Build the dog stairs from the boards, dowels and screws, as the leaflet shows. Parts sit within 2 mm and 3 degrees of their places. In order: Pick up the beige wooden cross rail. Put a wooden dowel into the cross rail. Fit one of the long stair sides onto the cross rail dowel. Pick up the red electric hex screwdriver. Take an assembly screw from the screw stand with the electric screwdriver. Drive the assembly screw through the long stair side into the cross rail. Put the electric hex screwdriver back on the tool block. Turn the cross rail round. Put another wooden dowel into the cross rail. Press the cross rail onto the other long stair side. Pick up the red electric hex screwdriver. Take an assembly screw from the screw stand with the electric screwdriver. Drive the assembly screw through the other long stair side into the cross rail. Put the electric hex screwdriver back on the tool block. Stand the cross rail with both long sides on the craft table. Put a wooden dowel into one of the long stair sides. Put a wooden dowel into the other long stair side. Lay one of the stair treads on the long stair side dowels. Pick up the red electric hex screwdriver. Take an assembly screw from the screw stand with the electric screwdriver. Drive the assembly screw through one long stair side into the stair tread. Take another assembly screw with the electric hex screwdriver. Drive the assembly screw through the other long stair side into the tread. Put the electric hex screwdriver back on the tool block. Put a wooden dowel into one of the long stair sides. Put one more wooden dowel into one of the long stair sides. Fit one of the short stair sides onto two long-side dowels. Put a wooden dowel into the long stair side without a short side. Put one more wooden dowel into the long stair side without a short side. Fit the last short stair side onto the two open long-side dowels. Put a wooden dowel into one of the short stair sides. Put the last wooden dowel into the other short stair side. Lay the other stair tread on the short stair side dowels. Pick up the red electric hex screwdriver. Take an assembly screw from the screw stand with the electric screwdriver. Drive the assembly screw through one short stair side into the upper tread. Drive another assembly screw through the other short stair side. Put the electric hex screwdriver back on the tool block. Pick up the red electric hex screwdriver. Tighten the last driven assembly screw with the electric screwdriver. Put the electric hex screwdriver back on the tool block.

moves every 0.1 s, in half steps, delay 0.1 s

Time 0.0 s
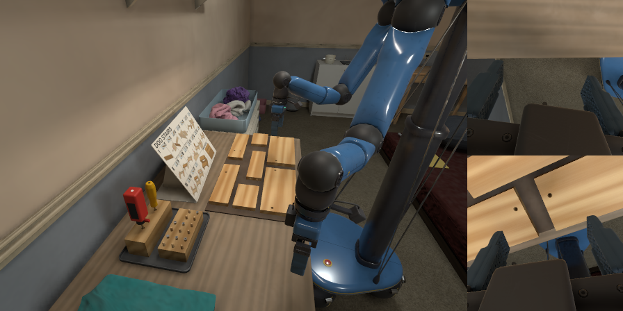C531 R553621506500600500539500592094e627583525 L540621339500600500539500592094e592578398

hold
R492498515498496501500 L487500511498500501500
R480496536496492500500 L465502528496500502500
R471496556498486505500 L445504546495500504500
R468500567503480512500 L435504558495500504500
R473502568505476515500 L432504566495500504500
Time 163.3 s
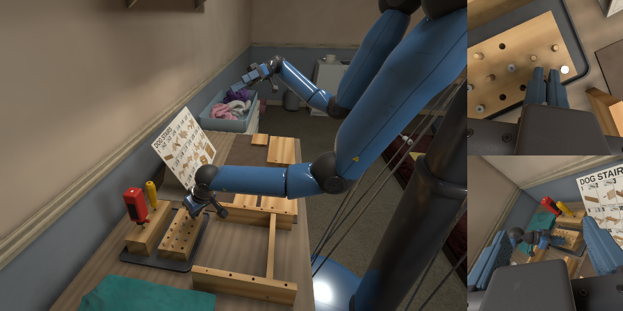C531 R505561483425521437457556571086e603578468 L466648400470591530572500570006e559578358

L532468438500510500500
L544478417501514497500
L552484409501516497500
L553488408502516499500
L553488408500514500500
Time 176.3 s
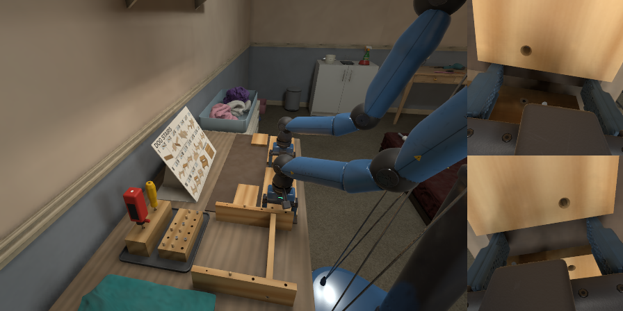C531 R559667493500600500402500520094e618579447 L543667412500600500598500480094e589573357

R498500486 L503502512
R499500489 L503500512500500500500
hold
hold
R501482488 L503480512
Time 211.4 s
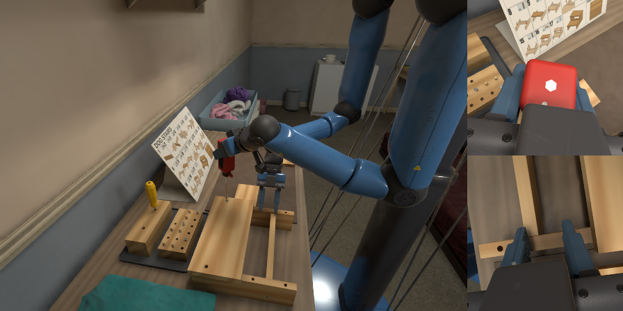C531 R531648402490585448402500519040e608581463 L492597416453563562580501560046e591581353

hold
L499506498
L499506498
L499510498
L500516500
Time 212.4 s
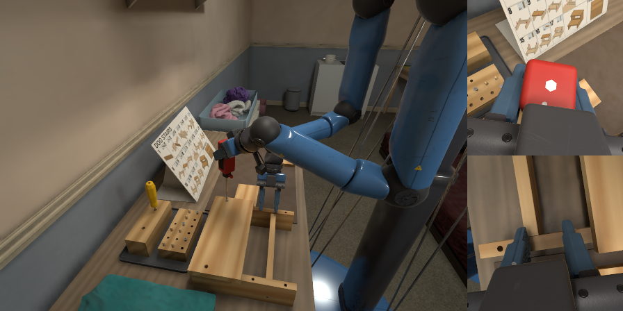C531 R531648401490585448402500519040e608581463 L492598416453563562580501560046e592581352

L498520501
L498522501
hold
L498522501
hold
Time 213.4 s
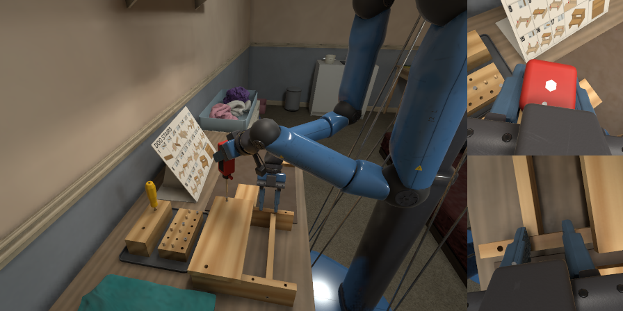C531 R531648401490585448402500519040e608581463 L492600416452563562579501561046e592581352

L498522501
L498522501
L498522501
L498522501
L500522500
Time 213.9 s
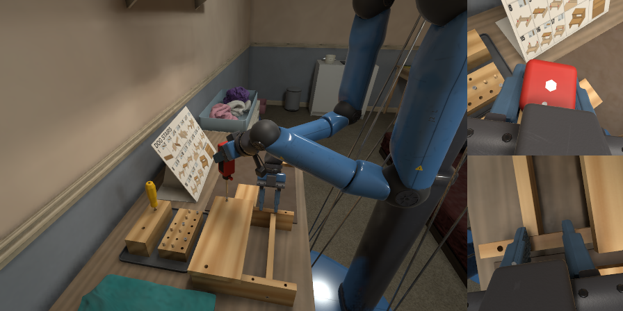C531 R531648401490585448402500519040e608581463 L492601415453563561579500561046e592581352

L501522502
L499524503
L498524501
R500514500502500499500
L500524500
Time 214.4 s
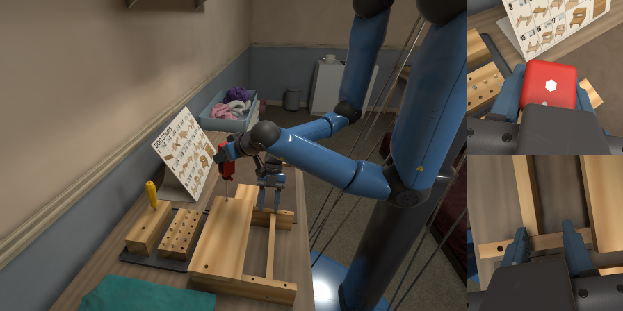C531 R531648401490585448402500519040e608581463 L492601415452563561579500561046e592581352

hold
L499524503
L499524503
hold
L500524500
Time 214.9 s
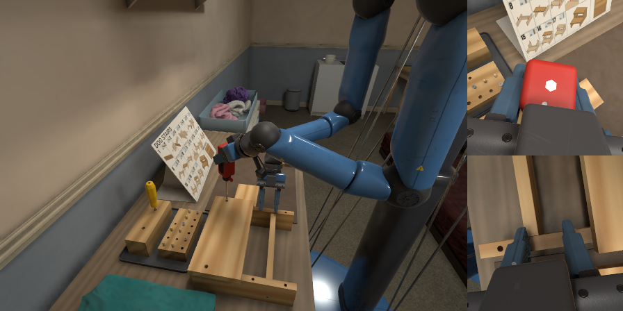C531 R531648401490585448402501519040e608581463 L492602416452563561579500561046e593581352

L500526500
hold
L499526503
L499526503
L499526503
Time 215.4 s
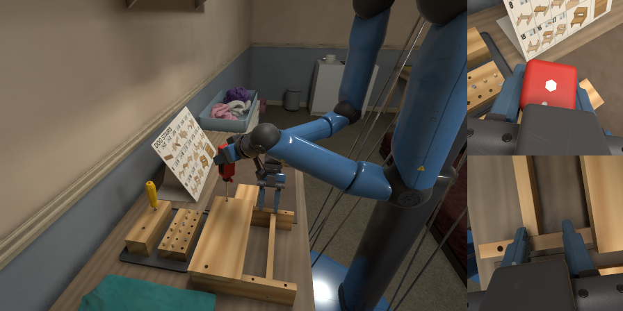C531 R531648401490585448402500519040e608581463 L492603415452563561579500562046e593581352

L500526500
L501526502
L501528502
hold
L499528503
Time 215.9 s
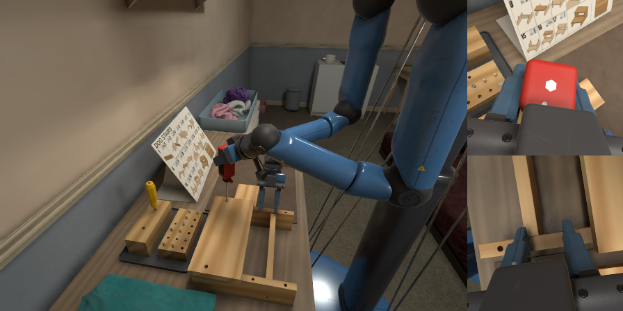C531 R531648401490585448402500519040e608581463 L492603415452563561578500562046e593581352

L499528503
L499528503
L501528502
hold
hold
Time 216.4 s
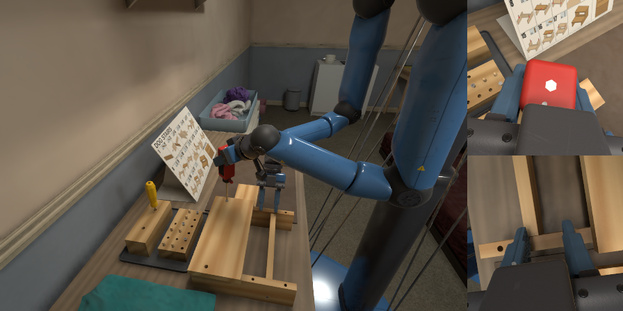C531 R531648401490585448402500519040e608581463 L492604415452563561578500562046e593581352

hold
hold
hold
hold
hold
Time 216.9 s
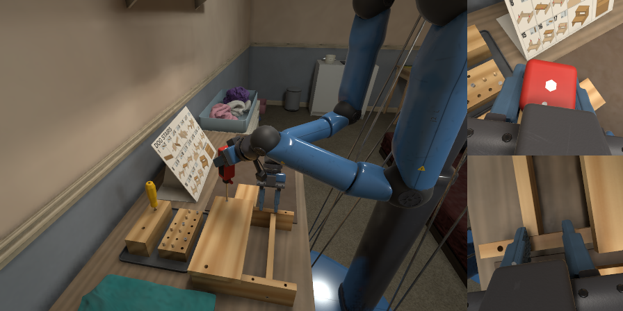C531 R531648401490585448402501519040e608581463 L492605415451563561578500562046e593581352

hold
hold
hold
L501504502
L501488502
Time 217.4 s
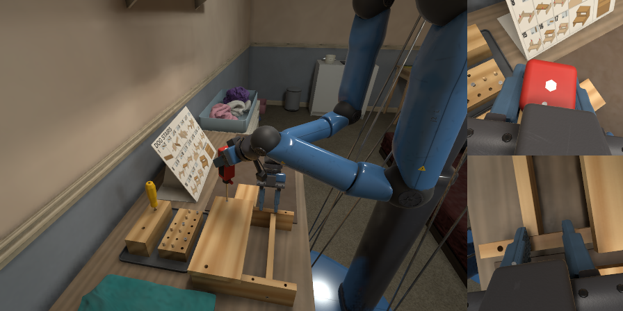C531 R531648401490585448402501519040e608581463 L492605415451563560578500563046e593581352

L501486502
L501484502
hold
hold
hold
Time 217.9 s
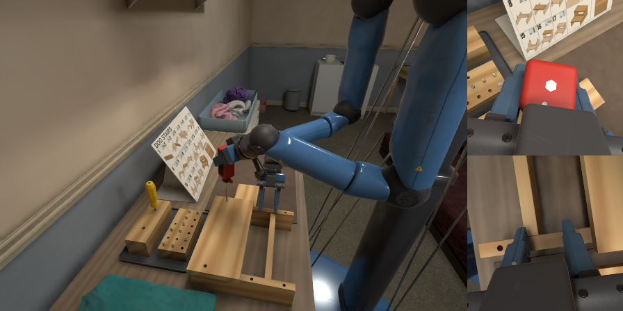C531 R531648402490585448402500519040e608581463 L492603416454564562580501560046e593581352

R502496499 L497470499
R502476499 L488448499500498500500
R499458498 L458462496501490502500
R503460501 L425496492501484502500
R503476501 L410522488499480503500
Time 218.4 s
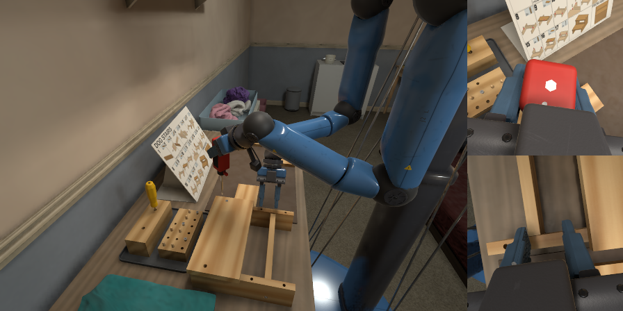C531 R531641401490585449402500519040e609581463 L483596415450563559577501564046e584581355

L410538483498478501500
L423548484500480500500
L440548486501484497500
L467544491499490498500
L488538494
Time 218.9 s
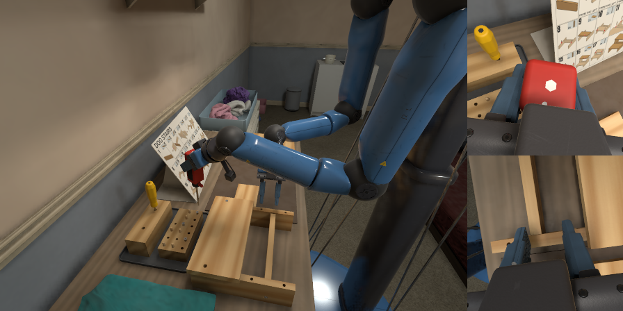C531 R531640401491585449402500519040e609581463 L464607411443564551567500575046e575581358

L501524497
hold
hold
hold
hold
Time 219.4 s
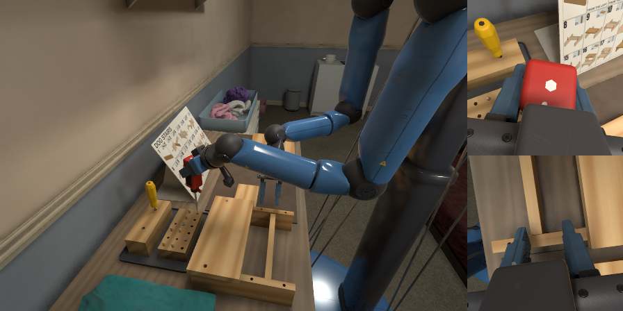C531 R531640401490585449402500519040e609581463 L464611411442564550566501575046e574581358

hold
R500500500 L500498500
L500500500
R500500500
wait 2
L500502500
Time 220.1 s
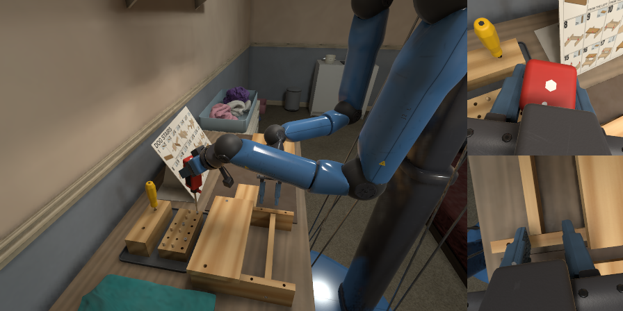C531 R531640401490585449402500519040e609581463 L464612411442564550566501575046e574581358

L502506499
L502508499
L502508499
L502508499
L502508499
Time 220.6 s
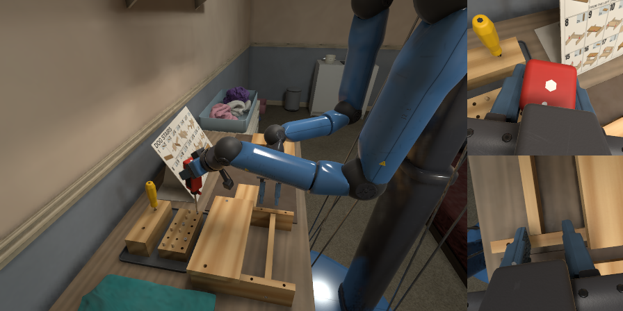C531 R531640401490585449402500519040e609581463 L463613411442564550566501575046e574581358

hold
hold
L500504500
hold
L500502500
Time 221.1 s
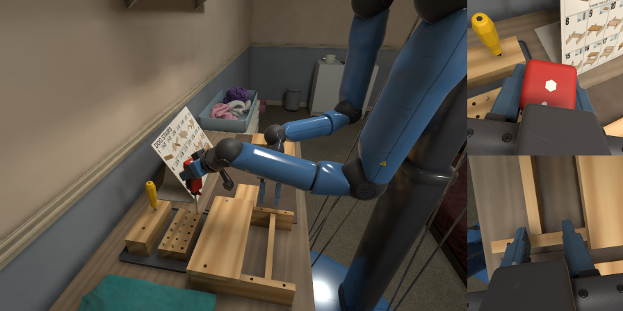C531 R531640401490585449402500519040e609581463 L464614411442564550566501575046e574581358

L500496500
L500488500
L500478500
L500472500
L500468500
